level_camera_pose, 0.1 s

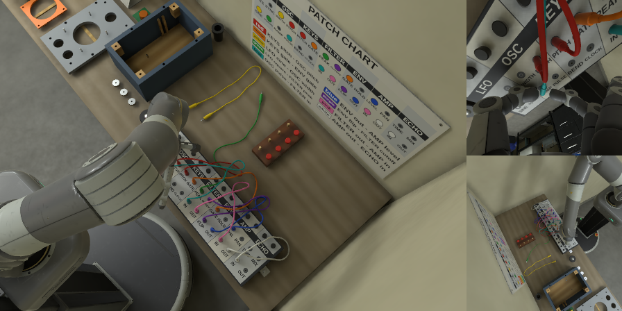R -241 1124 342, -25 95 -20, -8 -22 -97, 18, tips 0 -22 158, 30 122 159, 0 19 160, -30 124 157. Base. Camera 1184, -2 95 32, 100 2 0
R440781336475595480492478403018t500500500i500500500m500500500r500500500 B500500500

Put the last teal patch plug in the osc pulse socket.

R440781335470594486492483402018i500502497
